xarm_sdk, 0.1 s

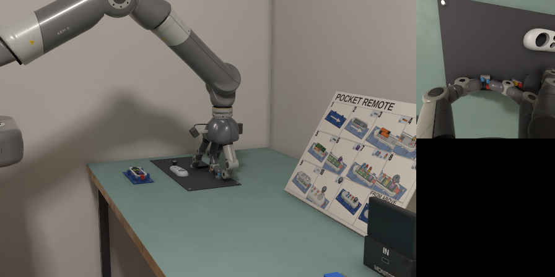R 715 57 11, 0 4 -100, -2 100 4, 13, tips 0 -20 158, 30 119 162, 0 16 160, -30 119 162. Camera 79 -1279 404, 40 90 -19, 91 -41 -1
arm.set_servo_cartesian([715.3, 57.1, 11.4, 177.6, -0.2, -178.7])
arm.set_gripper_position(71)
arm.move_thumb(0.0, -19.8, 157.6)
arm.move_index(30.3, 119.3, 161.7)
arm.move_middle(0.0, 16.3, 160.2)
arm.move_ring(-30.3, 118.8, 161.9)

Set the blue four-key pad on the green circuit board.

arm.set_servo_cartesian([714.9, 57.4, 21.7, 177.6, -0.2, -179.2])
arm.set_gripper_position(0)
arm.move_thumb(0.0, -17.8, 156.9)
arm.move_index(30.3, 114.5, 165.4)
arm.move_middle(0.0, 14.3, 159.1)
arm.move_ring(-30.3, 114.3, 165.5)
